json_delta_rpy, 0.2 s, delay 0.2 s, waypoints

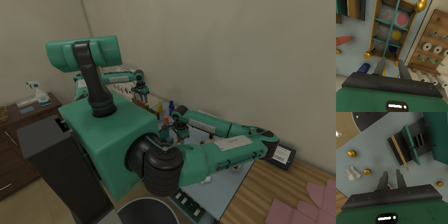R 394 -34 112, 0 0 -100, 30 95 0, 24. L 499 430 179, 3 0 -100, -9 100 0, 38. Base. Camera -91 -458 772, 57 60 -56, 70 -71 -6

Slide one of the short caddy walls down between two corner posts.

{"right": {"position": {"x": -30.5, "y": 45.6, "z": -6.0}, "rotation": {"roll": 0.2, "pitch": -0.1, "yaw": 17.1}}, "left": {"position": {"x": -0.7, "y": -0.6, "z": 1.1}, "rotation": {"roll": 0.2, "pitch": -0.2, "yaw": 0.1}}, "base": {"forward": 0.1, "left": 0.3, "turn_left": 0.0}}
